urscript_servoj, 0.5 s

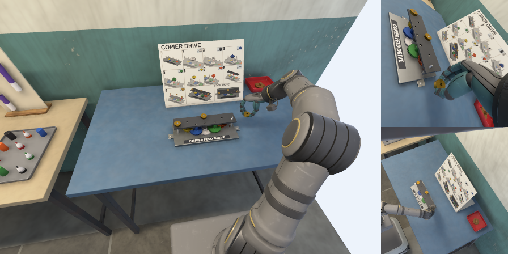R joints 47 25 17 84 31 60 -80, 507 -178 94, 0 0 -100, 82 57 0, 19, tips 13 23 104, 20 55 105, 5 55 105. Torso joints 440. Base. Head -9 47. Camera 19 145 573, 68 -11 -73, -16 -99 0
servoj([0.8242, 0.4339, 0.2995, 1.4691, 0.5437, 1.0491, -1.3973])
rq_move(194)
set_thumb([0.013, 0.023, 0.104])
set_index([0.020, 0.055, 0.105])
set_middle([0.005, 0.055, 0.105])
set_torso([0.440])
set_base([0.000, 0.000, 0.0000])
set_head([-0.1609, 0.8140])

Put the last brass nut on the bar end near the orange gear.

servoj([0.7222, 0.7440, 0.4071, 1.0126, 0.3583, 1.5726, -1.8092])
rq_move(240)
set_thumb([0.015, 0.035, 0.101])
set_index([0.019, 0.047, 0.103])
set_middle([0.005, 0.051, 0.104])
